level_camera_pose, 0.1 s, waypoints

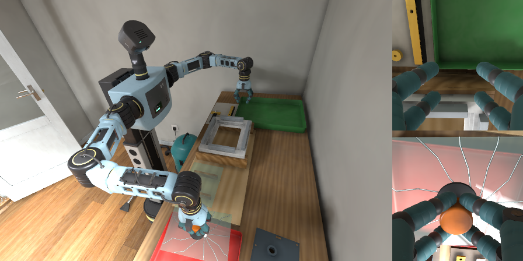R -66 615 278, 0 100 3, 97 0 -23, 2, tips 20 -8 129, 19 10 130, -19 10 130, -19 -13 130. L 233 576 1015, 0 100 0, 94 0 -34, 38, tips 19 27 131, 19 -27 131, -19 -27 131, -19 27 131. Base. Camera 756, -7 61 79, 99 11 0
R483654319500600503597500477002t500500500i500500500m500500500r500500500 L558644504500600500594500466038t500500500i500500500m500500500r500500500 B500500500

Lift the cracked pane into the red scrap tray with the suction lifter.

R480655310500600502594500466000t499511495i500480489m500479489r500520490 B499500500
